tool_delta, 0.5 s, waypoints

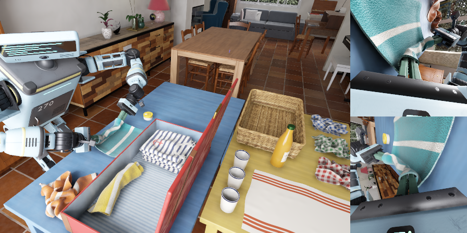R -353 686 841, 36 54 76, 12 78 -61, 4. L -278 684 994, -37 54 -75, -56 -78 -28, 5. Base. Camera 740, 2 54 84, 100 -4 0

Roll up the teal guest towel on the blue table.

R477513513492496501496 L476487513508497500495 B500500500
